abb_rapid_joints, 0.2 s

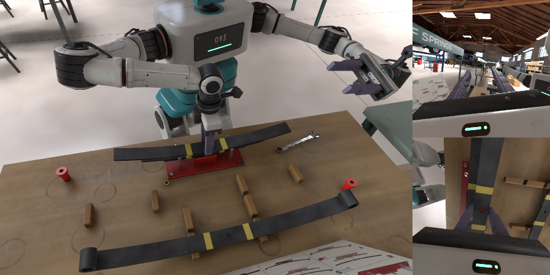R joints 121 47 -114 122 -73 79 -2, 371 -190 117, 0 0 -100, 95 -33 0, 45. L joints 81 40 -71 65 0 73 -68, 546 82 392, -13 -96 25, -94 20 28, 62. Torso joints 345. Base. Camera 795 -484 743, -54 37 -75, 54 84 3
T_ROB_R: MoveAbsJ [121.1,47.4,-114.3,122.3,-72.8,79.1,-2.2], vmax, fine, tool0;
T_ROB_R: g_MoveTo 44.6;
T_ROB_L: MoveAbsJ [80.8,40.1,-70.7,64.8,0.2,73.3,-68.3], vmax, fine, tool0;
T_ROB_L: g_MoveTo 62.5;
Set_torso [344.8];
Set_base [0.0,0.0,0.0];

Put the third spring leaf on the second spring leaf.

T_ROB_R: MoveAbsJ [121.6,47.5,-113.8,126.7,-72.6,78.3,1.6], vmax, fine, tool0;
T_ROB_R: g_MoveTo 34.6;
T_ROB_L: MoveAbsJ [80.8,40.1,-70.7,65.0,0.2,73.2,-68.3], vmax, fine, tool0;
